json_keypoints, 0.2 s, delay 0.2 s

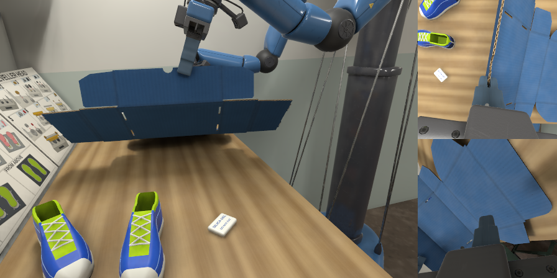R 577 -248 132, 40 61 -69, -66 -34 -67, 0. L 701 94 277, 35 -4 -94, -36 -93 -10, 3. Base. Camera 898 610 322, -41 -84 -35, -89 44 -3
{"right": {"points": [529.6, -320.6, 214.9, 583.8, -244.5, 138.9, 570.7, -251.2, 125.4]}, "left": {"points": [658.7, 98.5, 389.1, 696.5, 83.8, 275.6, 704.7, 104.7, 277.9]}, "base": [0.0, 0.0, 0.000]}

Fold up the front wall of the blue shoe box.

{"right": {"points": [500.7, -321.9, 219.7, 555.5, -241.6, 148.7, 548.1, -252.4, 133.6]}, "left": {"points": [664.9, 89.8, 385.8, 704.9, 70.5, 273.8, 719.4, 84.1, 278.5]}}
